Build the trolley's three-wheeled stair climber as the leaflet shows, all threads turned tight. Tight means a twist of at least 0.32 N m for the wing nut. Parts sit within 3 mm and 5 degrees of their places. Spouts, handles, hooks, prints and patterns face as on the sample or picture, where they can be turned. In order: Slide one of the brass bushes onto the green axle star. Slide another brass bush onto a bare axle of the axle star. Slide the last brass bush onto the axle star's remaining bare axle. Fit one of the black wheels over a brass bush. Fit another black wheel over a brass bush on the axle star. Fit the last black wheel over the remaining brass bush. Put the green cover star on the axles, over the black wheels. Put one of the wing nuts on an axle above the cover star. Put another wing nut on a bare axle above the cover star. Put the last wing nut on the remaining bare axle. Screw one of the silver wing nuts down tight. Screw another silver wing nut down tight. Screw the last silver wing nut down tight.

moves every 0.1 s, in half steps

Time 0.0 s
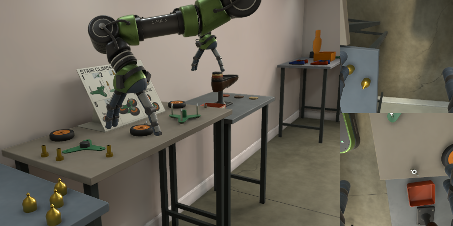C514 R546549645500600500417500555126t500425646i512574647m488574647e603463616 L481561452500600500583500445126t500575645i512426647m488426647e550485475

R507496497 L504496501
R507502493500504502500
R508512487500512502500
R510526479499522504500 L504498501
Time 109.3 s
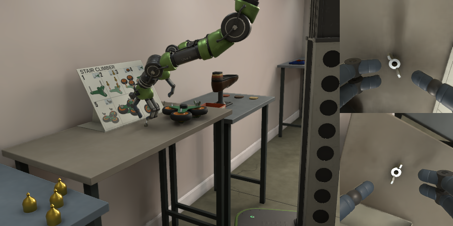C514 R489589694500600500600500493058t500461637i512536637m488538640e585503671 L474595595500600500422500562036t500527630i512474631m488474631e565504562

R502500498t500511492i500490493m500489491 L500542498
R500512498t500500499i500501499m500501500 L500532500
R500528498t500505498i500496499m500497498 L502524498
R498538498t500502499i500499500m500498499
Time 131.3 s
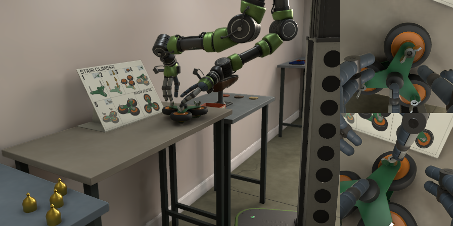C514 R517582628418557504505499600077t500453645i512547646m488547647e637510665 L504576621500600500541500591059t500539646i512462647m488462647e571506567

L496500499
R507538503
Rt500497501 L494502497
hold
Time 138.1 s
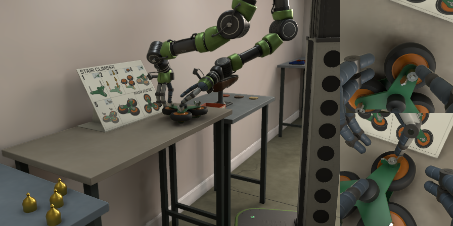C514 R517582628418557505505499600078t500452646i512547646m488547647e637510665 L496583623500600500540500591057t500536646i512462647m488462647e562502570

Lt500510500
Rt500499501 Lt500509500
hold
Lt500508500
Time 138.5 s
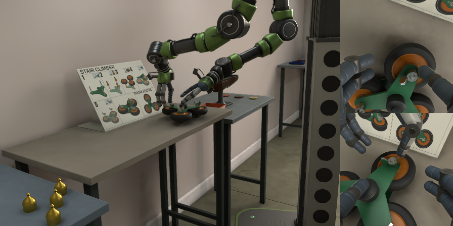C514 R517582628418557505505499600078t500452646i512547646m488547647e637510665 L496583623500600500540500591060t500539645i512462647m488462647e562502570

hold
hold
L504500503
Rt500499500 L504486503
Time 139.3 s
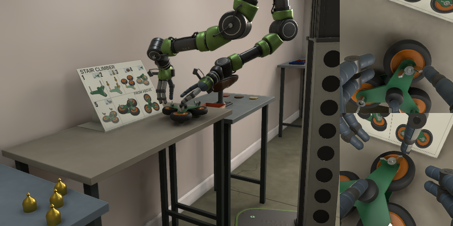C514 R517582629418557505506499600079t500451645i512547646m488547647e636510665 L497579624500600500541500591066t500545645i512462647m488462647e564503570

Lt500494500
hold
hold
Lt500499500
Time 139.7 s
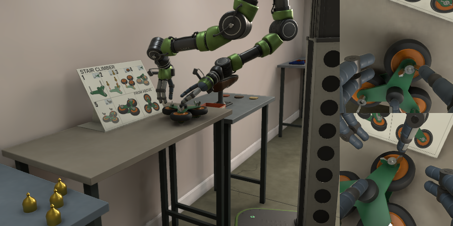C514 R517582628418557505506499600079t500451645i512547646m488547647e637510665 L497579624500600500541500591061t500540645i512462647m488462647e564503570

hold
Rt500501502 L496502499
hold
hold
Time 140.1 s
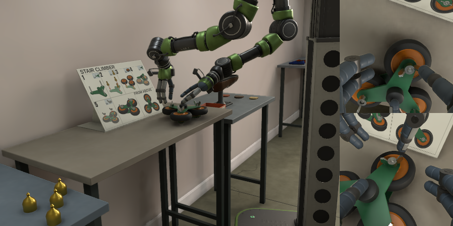C514 R517582628418557505506499600078t500452646i512547646m488547647e637510665 L497579624500600500541500591060t500540645i512462647m488462647e564503570

hold
L505502507500484500500t500496500i500504500m500504500
L510504514500468500500t500488500i500512500m500512500
L515504517500456500500t500488500i500512500m500512500
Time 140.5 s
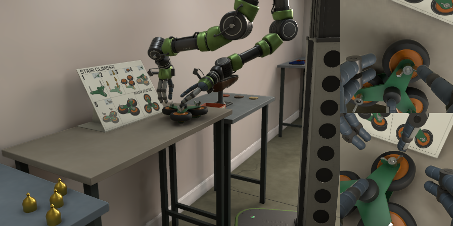C514 R517582628418557505505499600078t500452646i512547646m488547647e637510665 L497579624500600500535500594052t500535646i512466647m488466647e565503570

Rt500500501 L513504517500450500500t500488500i500513500m500512500
L510502514500448500500t500488500i500512500m500512500
L506502509500448500500t500492498i500507498m500506498
L504500503500450500500t500498500i500503500m500503500
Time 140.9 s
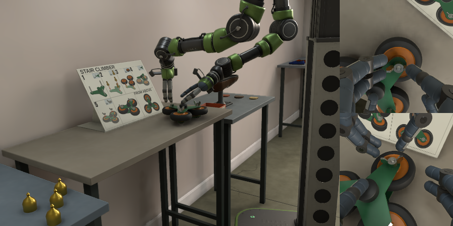C514 R517582628418557505505499600078t500452646i512547646m488547647e637510665 L500579627500600499507501600023t500520645i512481647m488480646e571506568

L504502501502450500500t500495499i500505499m500504499
L504500499502450500500t500485494i500512496m500512496
Rt500501500 L504504499502452500500t500498500i500502500m500501500
L500514500500464500500t500492497i500507498m500507498
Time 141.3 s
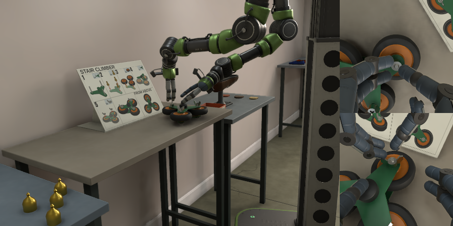C514 R517582628418557505505499600078t500452646i512547646m488547647e637510665 L501579627500600500479500598007t500511642i512488644m488487644e576508566

L500528500t500507503i500495502m500496502
L498534500m500497502
L498532500500500500500t500507503
L496522501500512500500
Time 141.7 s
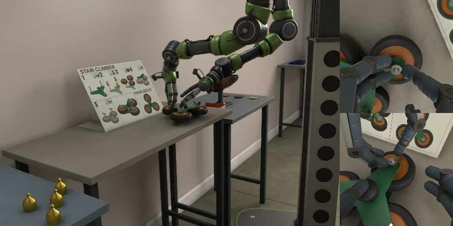C514 R517582628418557505506499600078t500452645i512547646m488547647e636510665 L501584627500600500471500596016t500517645i512484646m488484646e577508566

L496512501500526500500
L496506501500536500500
L496502501500542500500
L496502501500544500500m500499500
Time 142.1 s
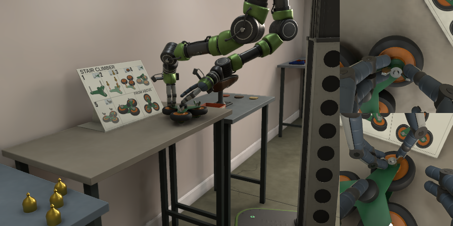C514 R517582628418557505506499600078t500452645i512547646m488547647e636510665 L501585627500600500487500599018t500518645i512484646m488483647e574507567

Rt500501502 L496502501500544500500
L496502501502542500500
L496502501502542500500
L496502501500542500500
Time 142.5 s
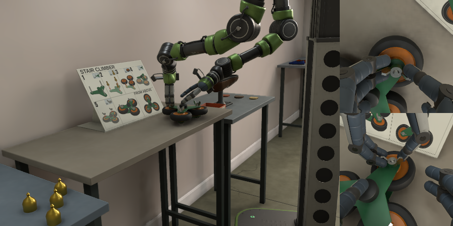C514 R517582628418557505506499600078t500452646i512547646m488547647e636510665 L501585628500600500510500599018t500518646i512484646m488483646e571505569

L496502501500542498500
L496502501500542498500t500499500
L496502501500542498500m500499501
L496502501500540500500
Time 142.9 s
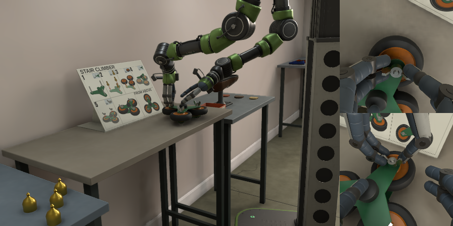C514 R517582628418557505506499600078t500452646i512547646m488547647e637510665 L501585628500600500532500595018t500518646i512484646m488483646e566504571

L498502502500540500500
L498502502500540500500
L498502502500540500500
L498502502500538500500
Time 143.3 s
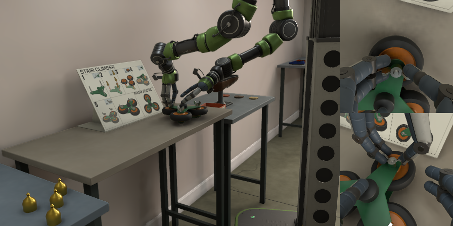C514 R517582628418557505506499600078t500452646i512547646m488547647e636510665 L501585628500600500551500586018t500518646i512484646m488483647e563502573

L498502502500536500500
L498502502500534500500
Rt500501500 L498502500500532500500
L496502499t500499499
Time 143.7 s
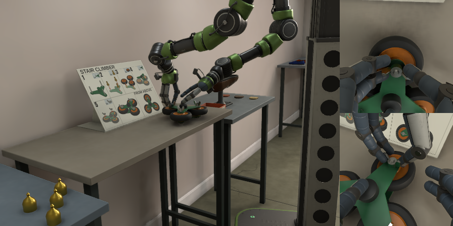C514 R517582628418557505506499600078t500452646i512547646m488547647e636510665 L501585629500600500565500576018t500518646i512484646m488483647e560500575

L496502499500514498500
hold
hold
L496502499500504500500m500498500
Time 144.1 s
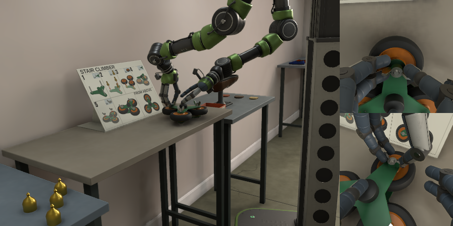C514 R517582628418557505506499600078t500452645i512547646m488547647e636510665 L501585629500600500569500573018t500519645i512484646m488483647e558499576

hold
Rt500502502 Lt500508500i500491500m500488500
L498502500500500500500t500519500i500482501m500477500
L498492500t500524499i500481500m500471499
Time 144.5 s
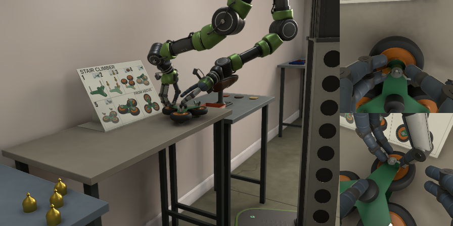C514 R517582628418557505506499600078t500452645i512547646m488547647e636510665 L501585629500600500569500573031t500525645i512476647m488477646e558499576

L498478500t500523499i500487500m500473499
L501462496498496500500t500507500m500493500
L501446492498486500500t500498501m500504501
L507444485496474499500t500494501m500508501
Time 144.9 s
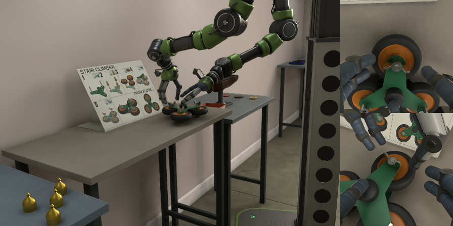C514 R517582628418557505505499600078t500452646i512547646m488547647e637510665 L501580628500600499567501574065t500542645i512463647m488457646e561501574

L513450476494464501500
L518462469492458500500
L519472463490454500500
L521478461490452500500
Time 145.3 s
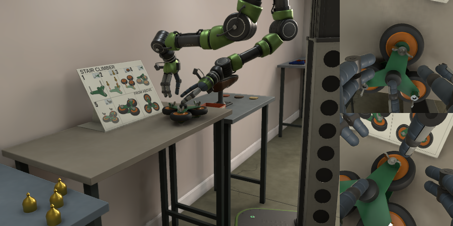C514 R517582628418557505505499600078t500452646i512547646m488547647e637510665 L504573624500600495549504587058t500538646i512463647m488462647e569505569

L522484459492452500500
L524488458492452500500
Rt500502501 L523490455492452500500
L523492455490452500500
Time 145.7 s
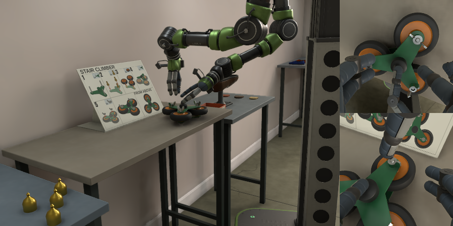C514 R517582628418557505505499600078t500452646i512547646m488547647e637510665 L508570617501600490525509597058t500538646i512463647m488462647e578508564

L523492455490450500500
L523494455490452500500
L525498456492452500500
L525500456492452500500
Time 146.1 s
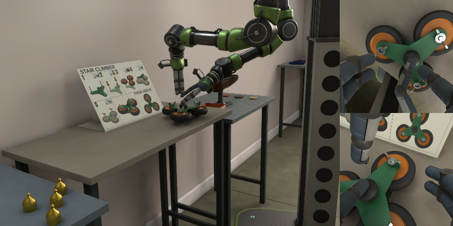C514 R517582628418557505506499600078t500452646i512547646m488547647e636510665 L512569610504599486498514599058t500538646i512463647m488462647e585510560

L525502456492452500500
L522504457490452500500
L520508459490452500500
L519514461490452500500
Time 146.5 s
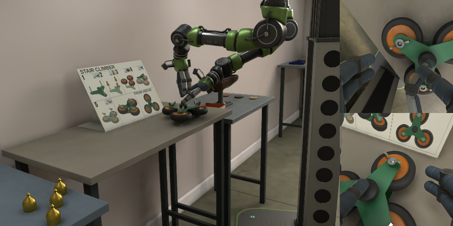C514 R517582628418557505506499600078t500452646i512547646m488547647e636510665 L517569603509598483471519594058t500538646i512463647m488462647e592511556

L517518464490452500500
L514526470492458500500
Rt500501500 L508530479494466501500
L505528487496478501500
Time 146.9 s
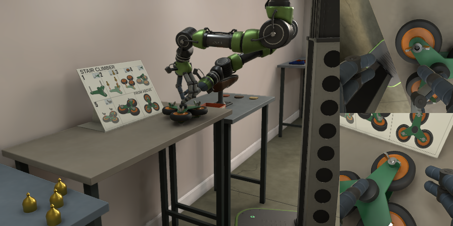C514 R517582628418557505506499600078t500452646i512547646m488547647e636510665 L519572597513597481449523583058t500538646i512463647m488462647e597511553

hold
hold
hold
hold
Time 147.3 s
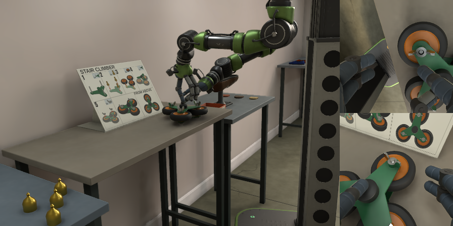C514 R517582628418557505506499600078t500452645i512547646m488547647e636510665 L520574597513597480445524580058t500538646i512463647m488462647e598511553

R511544508t500502502 L503516496t500501500i500499500m500499500
L505528493
R511546508 L509536483
R509546506518500491500 L509534473
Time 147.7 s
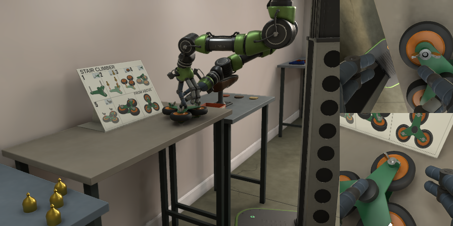C514 R517582628418557505506499600078t500452645i512547646m488547647e636510665 L521578595513597480445524580060t500539646i512463647m488462647e598511553

L501524462
L486514453
L465506457
L449504470
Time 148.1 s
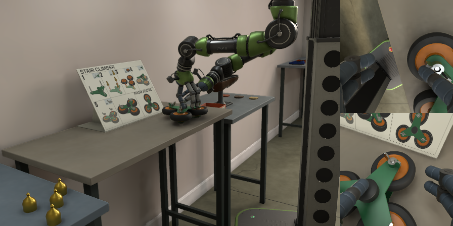C514 R517582628418557506506498600078t500452646i512547646m488547647e636510665 L520580589513597481446523581061t500540646i512463647m488462647e600511552

L440502497498498500500
L441502522
L459502543
Rt500501501 L482502556
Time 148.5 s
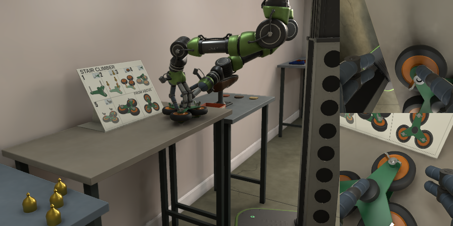C514 R517582628418557506506498600077t500453646i512547646m488547647e636510665 L512580592513597480445524580057t500536645i512463647m488462647e593511555

L510502555t500504500
Rt500500501 L535502543t500505500
L549502519
Rt500500501 L554502494t500503500
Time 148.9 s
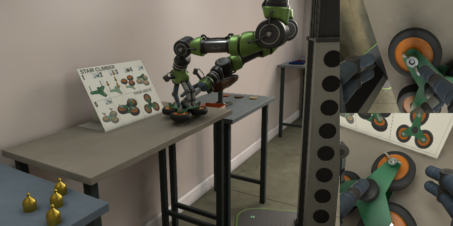C514 R517582628418557506506499600077t500453646i512547646m488547647e636510665 L517580598513597480444524580062t500541645i512463647m488462647e594511555

Rt500500501 L543504467
Rt500500501 L526504450t500499500
L498504445t500497500
Rt500500501 L473504448t500495500
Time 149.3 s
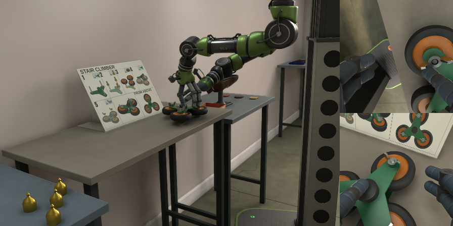C514 R517582628418557506506498600078t500452646i512547646m488547647e636510665 L522580591514597481445524580065t500544645i512463647m488462647e600511552

L450504464t500493500
L435504486
L439502513t500495500
L451502536
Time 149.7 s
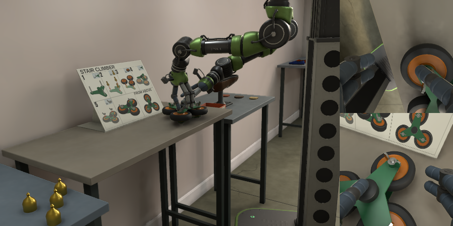C514 R517582628418557506506498600078t500452645i512547646m488547647e636510665 L514580590514597480445524580055t500534645i512463647m488462647e595511554

L476502552t500502501
L502502557t500505501
L528502546t500506501
L546502527t500507500
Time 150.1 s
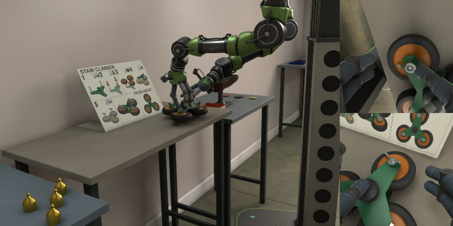C514 R517582628418557506506498600077t500453645i512547646m488547647e636510665 L515581597513597480445524580058t500537646i512463647m488462647e592511556

Rt500499501 L551502497
L548502472t500503500
L527504452
L504504444t500498500
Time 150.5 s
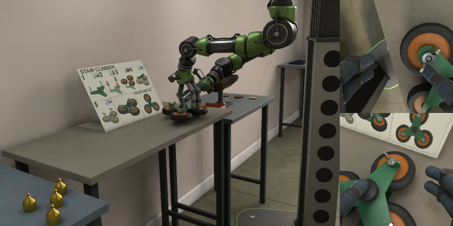C514 R517582628418557506506499600078t500452645i512547646m488547647e636510665 L521580594513597480445524580066t500545646i512463647m488462647e599511552

L477504447t500495500
L453504459t500493500
L436504482t500492500
Rt500503501 L434504506t500494499
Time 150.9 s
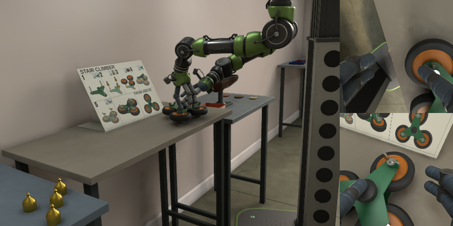C514 R517582628418557506506498600080t500450645i512547646m488547647e636510665 L516581589514597480445524580058t500537646i512463647m488462647e598511553

L451502534t500499500
L470502551t500503500
Rt500502501 L500502557t500506501
L525502551t500507501
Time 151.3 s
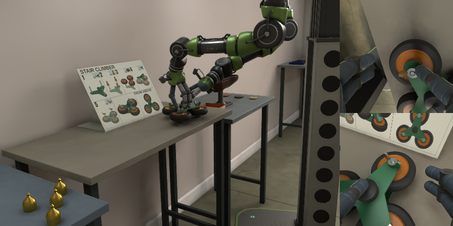C514 R517582628418557506506498600078t500452645i512547646m488547647e636510665 L513581595514597480445524580057t500536645i512463647m488462647e591511556

L543502530t500507500
L554502506
L549502477t500502500
L533502455t500499500
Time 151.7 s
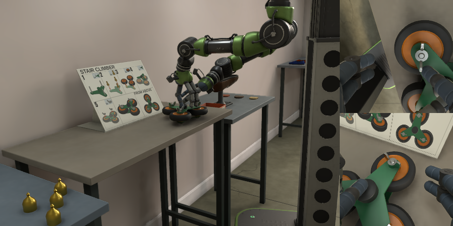C514 R517582628418557506506499600079t500451645i512547646m488547647e636510665 L521581596513597480445524580065t500544645i512463647m488462647e597511553

Rt500503501 L506504444t500497500
L482504446t500495500
L459504460t500494500
Rt500504501 L441502479t500494500
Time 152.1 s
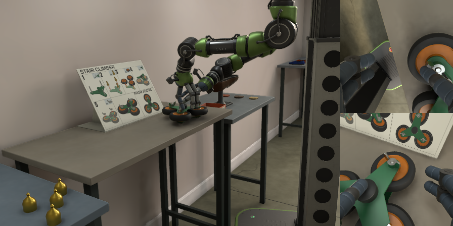C514 R517582628418557506506498600079t500451645i512547646m488547647e636510665 L519581589514597480445524580061t500541645i512463647m488462647e600511552

L438502507
L445502531
L466502542
L485502546t500504501
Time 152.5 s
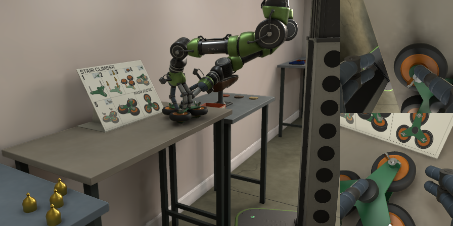C514 R517582628418557506506498600078t500452645i512547646m488547647e636510665 L513581591514597480445524580054t500534645i512463647m488462647e593511555

Rt500504502 L499502540t500506501
L506502532t500506501
L507498520t500507500
L504494513
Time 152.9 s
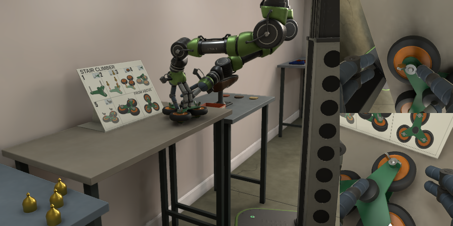C514 R517582628418557506506499600077t500452646i512547646m488547647e636510665 L513581596513597480444524579059t500538646i512463647m488462647e592511556

Rt500503501 L500482508t500505500
L500474508
L499476506
L499484504
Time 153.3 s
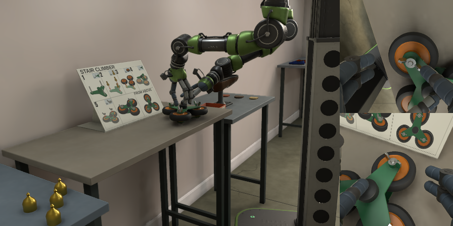C514 R517582628418557506506499600078t500452646i512547646m488547647e636510665 L514578597513597480445524580063t500542646i512463647m488462647e592511556

Lt500498500
Lt500497500
hold
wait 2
L491506504507496503500t500496500i500504500m500504500
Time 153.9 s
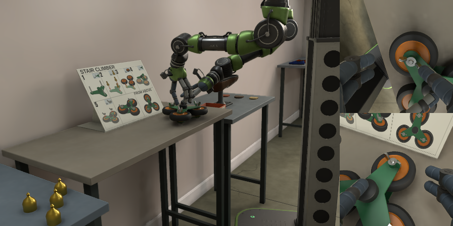C514 R517582628418557506506499600078t500451646i512547646m488547647e636510665 L514577597513597480445524580060t500540646i512463647m488462647e592511556

Rt500504500 L486510508514494511500t500488500i500512500m500512500
L482512509520490514500t500488500i500512500m500512500
L482512507521488516500t500487500i500512500m500512500
L485510505523488517500t500488500i500512500m500512500
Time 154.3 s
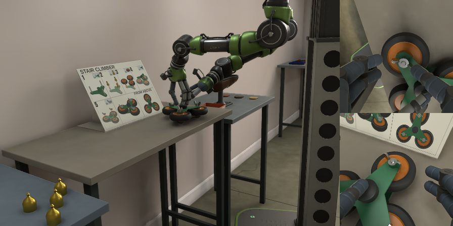C514 R517582628418557506506499600078t500452645i512547646m488547647e636510665 L512578598508599489440513579036t500527646i512474647m488474647e595511554

L487510502521488516500t500491497i500506498m500506498
L490520500516492513500t500497500i500503500m500503500
L492530500t500494498i500504499m500504499
Rt500504502 L496536501t500485495i500512497m500512497
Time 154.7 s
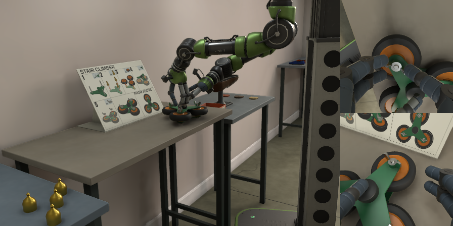C514 R517582628418557506506498600078t500452645i512547646m488547647e636510665 L510581599501600499436501576020t500518645i512481646m488481646e599511552

L498532502500502500500t500499500i500501500m500501500
L496522501500514500500t500494498i500506499m500506499
L494512501500528500500t500508503i500496502m500497502
Rt500505501 L494506501500538500500m500497502
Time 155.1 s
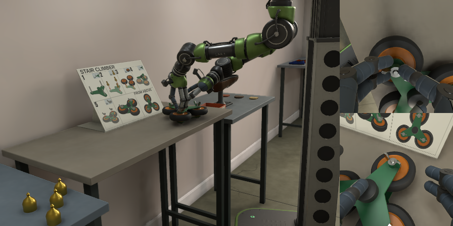C514 R517582628418557506506498600079t500451646i512547646m488547647e636510665 L510585599500600500440500580009t500512643i512487645m488485645e598511553

L494504501500542500500t500508503m500496502
L494504501500544500500t500505502
L493504503500544500500
L493504503500544500500i500499500m500496501
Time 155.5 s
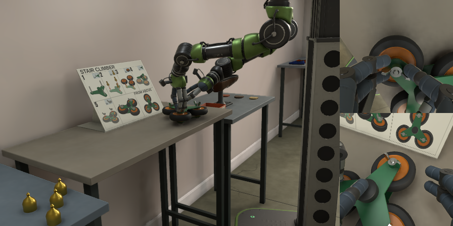C514 R517582628418557506506498600078t500451646i512547646m488547647e636510665 L510585599500600500460500592018t500519646i512484646m488484646e595511554

L494504501500544500500
L494504501500544500500
L494504501500544500500m500496502
L494504501500542498500t500501500
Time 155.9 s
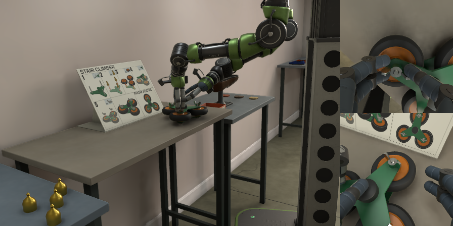C514 R517582628418557506506498600078t500452646i512547646m488547647e636510665 L510585600500600500482500598019t500519646i512483646m488484646e592511555

Rt500506501 L494504501500542498500
L493504503500542498500m500495502
L493504503500542500500t500499500
L493502503500542500500
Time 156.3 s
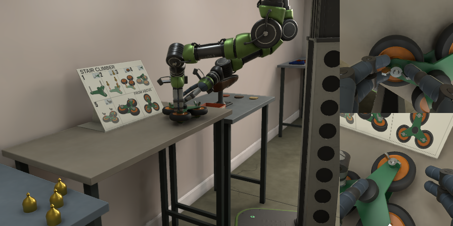C514 R517582628418557506506498600078t500452645i512547646m488547647e636510665 L510585600500600500504500600019t500519646i512483646m488484647e588511556

L494502501500542500500m500494502
L494504501500540500500
L494504501500540500500
L494504501500538500500t500499499
